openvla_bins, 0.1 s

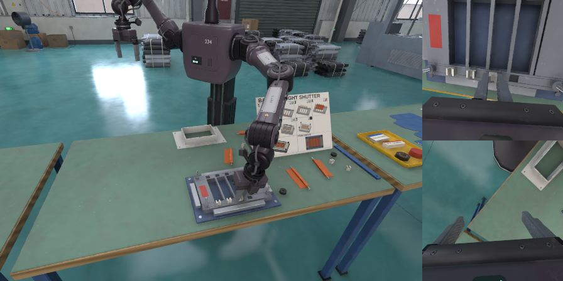R -401 -407 1052, -3 84 54, 87 29 -41, 110. L 111 206 798, -21 76 62, 95 0 32, 15. Base. Camera 1449, 3 -84 -54

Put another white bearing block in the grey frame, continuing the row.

128 128 128 128 128 128 255 127 129 129 120 134 118 0 128 128 128
